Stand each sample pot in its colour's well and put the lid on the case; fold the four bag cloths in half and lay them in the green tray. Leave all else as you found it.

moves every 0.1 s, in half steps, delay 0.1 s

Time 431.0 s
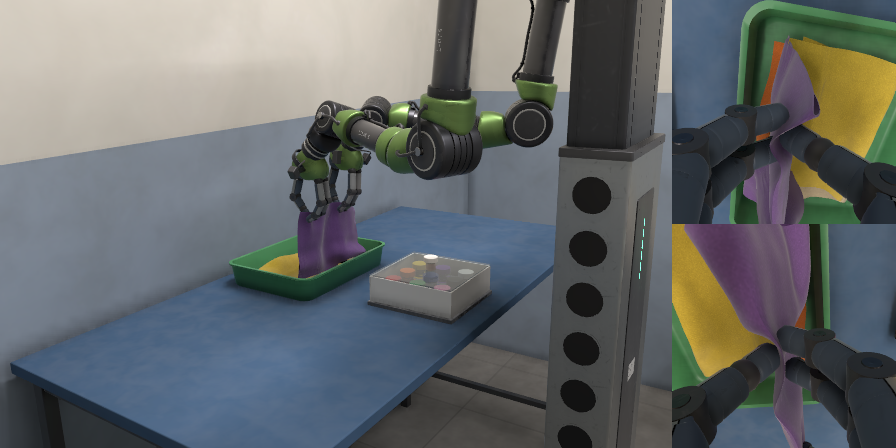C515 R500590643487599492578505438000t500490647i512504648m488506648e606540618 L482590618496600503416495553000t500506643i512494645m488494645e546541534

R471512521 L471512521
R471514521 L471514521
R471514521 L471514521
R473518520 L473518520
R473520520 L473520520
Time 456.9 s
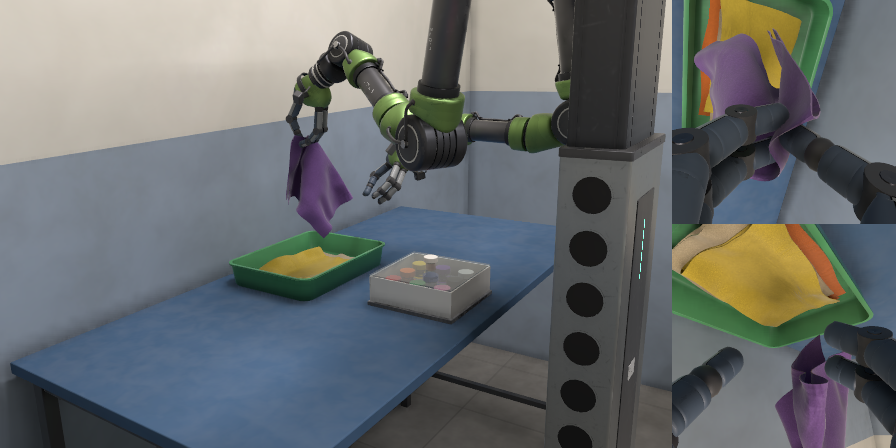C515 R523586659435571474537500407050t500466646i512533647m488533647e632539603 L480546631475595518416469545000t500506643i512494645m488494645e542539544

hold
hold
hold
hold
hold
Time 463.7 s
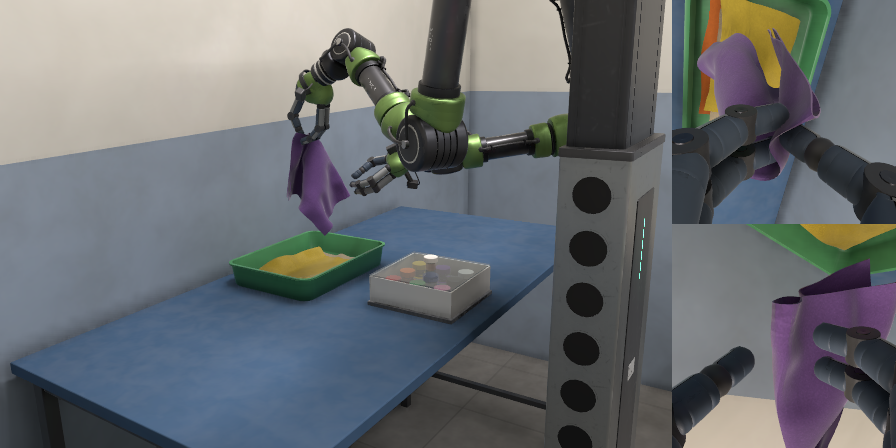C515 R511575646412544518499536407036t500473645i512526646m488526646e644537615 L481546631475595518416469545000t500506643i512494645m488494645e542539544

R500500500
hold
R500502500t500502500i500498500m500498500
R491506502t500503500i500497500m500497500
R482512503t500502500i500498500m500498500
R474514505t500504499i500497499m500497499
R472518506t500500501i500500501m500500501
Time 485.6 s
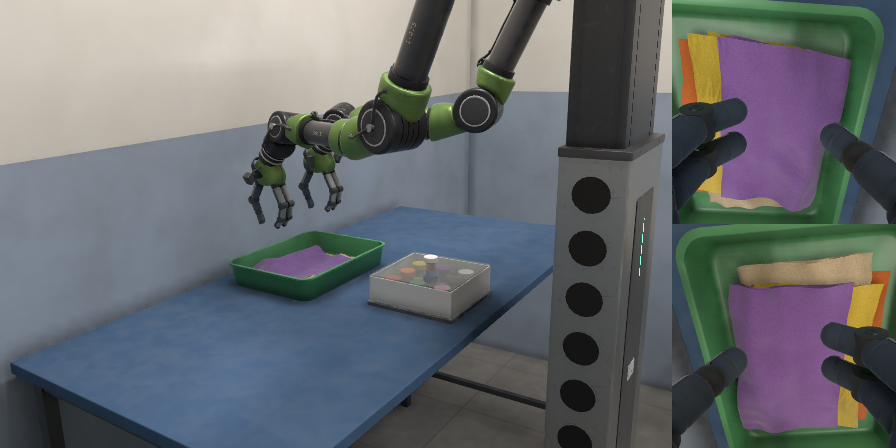C515 R488594673500600500582500443045t500468645i512531646m488531646e581533630 L459594635500600500421500561045t500531645i512469647m488469647e526533558

R532470476 L531470478
R519480486 L521482485
R510492493
hold
hold
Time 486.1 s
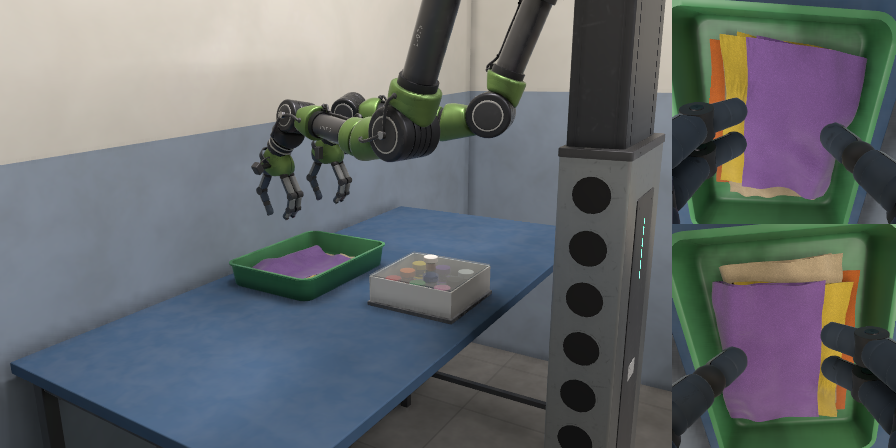C515 R493589669500600500582500443045t500468645i512531646m488531646e588536627 L464589631500600500421500561045t500531645i512469647m488469647e531535552

R517494503502504503500t500495500i500505500m500505500 L503494483504496502500t500504500i500496500m500496500
R535486504504508509500t500487500i500513500m500513500 L506486464508492507500t500513500i500488500m500488500
R558478507509512516500t500480500i500521500m500521500 L508478440513488511500t500521500i500480500m500480500
R573470508510514520500t500475500i500525500m500525500 L512472425516486515500t500525500i500475500m500475500
R582466510511518522500t500479500i500521500m500521500 L513468413517484517500t500521500i500478500m500478500
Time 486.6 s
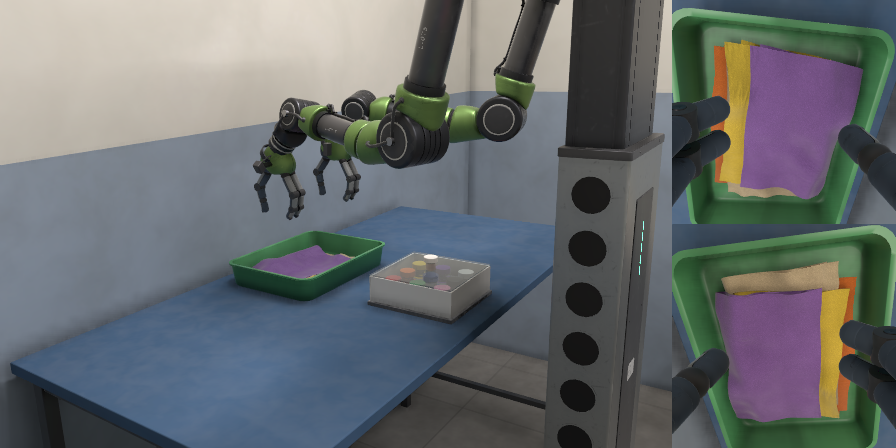C515 R501586670492600504578508438084t500449646i512550647m488550647e598539624 L464586623494600506417492556083t500551646i512451647m488451647e537539543

R585466512512518523500 L512466409519482519500
R587466513512518523500 L511466407519480519500
R587466513512518523500 L511466410519480519500
R587466513512520523500 L512466409519482519500
R587466513512520523500 L512466409519482519500
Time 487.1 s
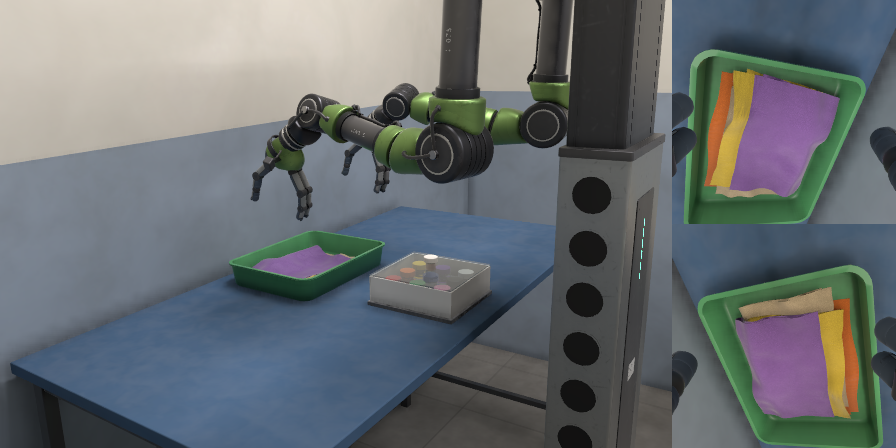C515 R517578673477596514567526430109t500436646i512562647m488562647e616541616 L466578605480597517413475543109t500564646i512438647m488437647e550541528

R584466513512518523500 L512468409519482519500
R580468511512516523500 L512468415519482519500
R572472510510516520500 L510472423516484515500
R562478509509514516500 L509476434515486514500
R548482507507510512500 L507482448511490512500
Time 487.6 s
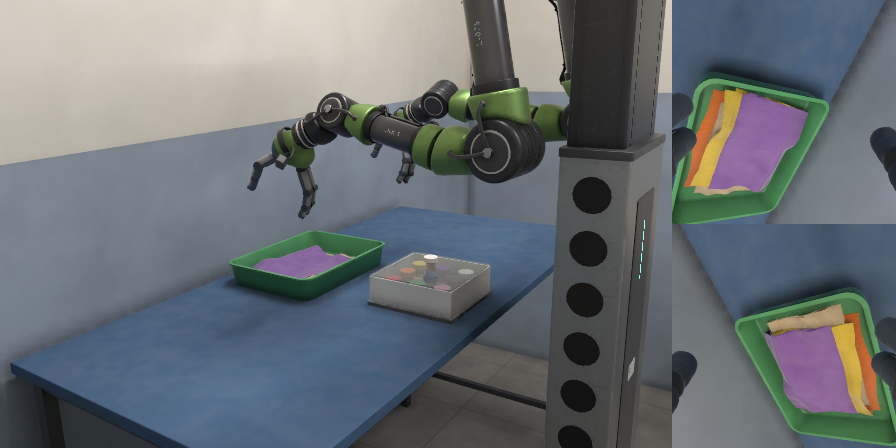C515 R534571676464590525551542425109t500436646i512562647m488562647e635538605 L468571587465590527413458527109t500564646i512437647m488437647e567538513

R535488507507508510500 L504488462509492508500
R521494505 L502494479
hold
hold
R500502500
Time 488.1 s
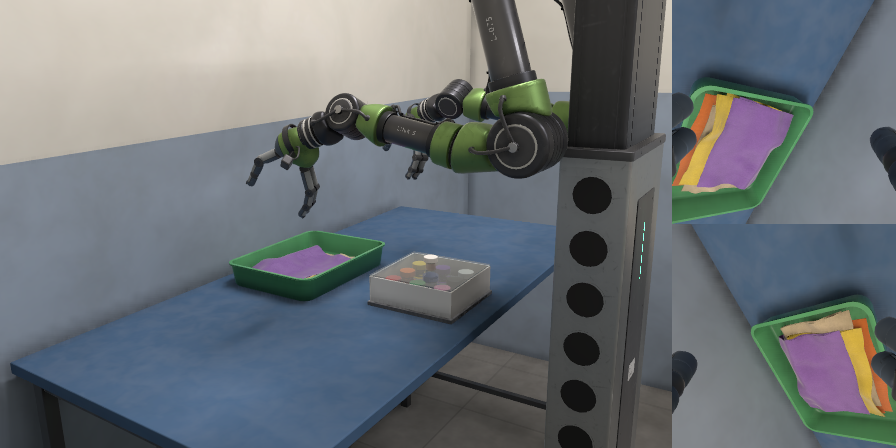C515 R540568677460587530545547424109t500436646i512562647m488562647e641536599 L469568581460587530414453520109t500564646i512437647m488437647e575536509

hold
L502502499
hold
hold
hold
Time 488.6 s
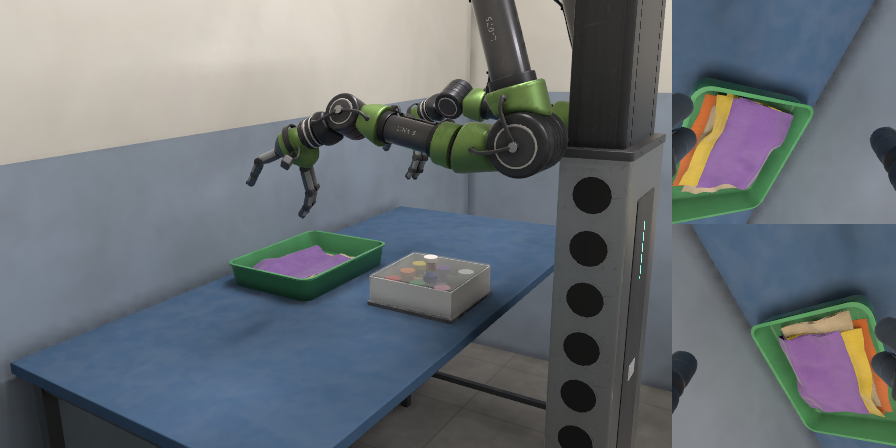C515 R540568677460587530546547424109t500436646i512562647m488562647e641536599 L469568581460587530414453520109t500564646i512437647m488437647e575536509

hold
hold
hold
hold
hold
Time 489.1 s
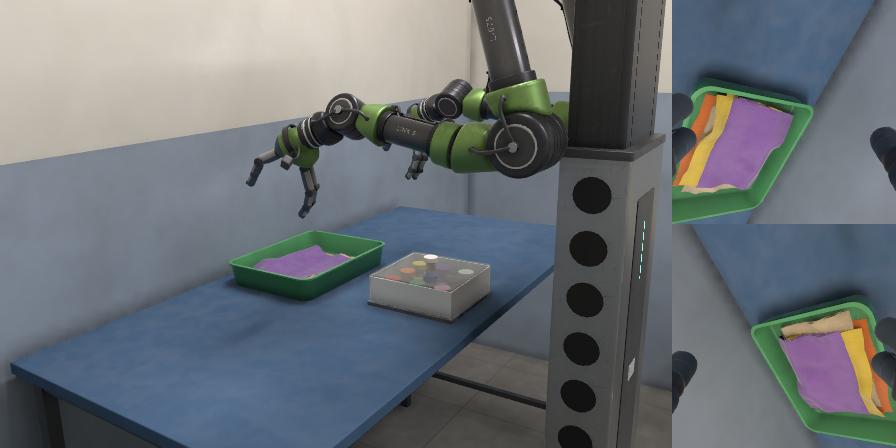C515 R540568677460587530546547424109t500436646i512562647m488562647e641536599 L469568581460587530414453520109t500564646i512437647m488437647e575536509

done
